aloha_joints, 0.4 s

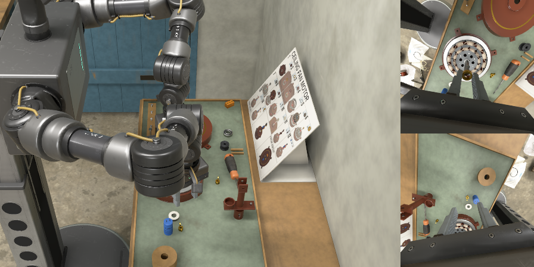R joints 109 38 -115 126 -71 5 55, 435 -254 209, 0 0 -100, -86 -50 0, 46. L joints 103 -5 -110 108 -66 6 -53, 405 -16 177, 0 0 -100, 96 27 0, 23. Torso joints 811. Base. Camera 405 -1148 1294, 5 73 -69, 100 -4 4
[1.800, -0.083, -1.913, 1.886, -1.160, 0.108, -0.919, 0.21, 1.907, 0.659, -2.008, 2.191, -1.232, 0.088, 0.960, 0.42, 0.811, 0.000, 0.000, 0.000]

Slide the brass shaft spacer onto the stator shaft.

[1.758, -0.091, -1.943, 1.865, -1.146, 0.067, -0.935, 0.19, 1.907, 0.658, -2.008, 2.189, -1.232, 0.089, 0.960, 0.42, 0.811, 0.000, 0.000, 0.000]
